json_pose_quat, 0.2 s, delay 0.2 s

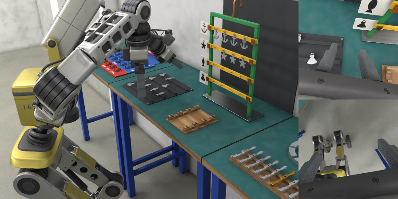R 334 -271 1119, 0 0 -100, 0 -100 0, 110. L 497 297 944, 62 29 -72, 39 -92 -4, 42. Base. Camera 346 -1161 1530, 1 89 -46, 100 -4 -5
{"right": {"position": [0.334, -0.271, 1.119], "rotation": [0.001, -1.000, 0.000, 0.000], "gripper": 0.110}, "left": {"position": [0.497, 0.297, 0.944], "rotation": [0.092, -0.912, -0.178, -0.359], "gripper": 0.042}, "base": [0.000, 0.000, 0.000]}

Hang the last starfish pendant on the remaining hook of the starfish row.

{"right": {"position": [0.334, -0.270, 1.120]}, "left": {"position": [0.429, 0.367, 0.903], "rotation": [0.057, -0.961, -0.163, -0.214]}}
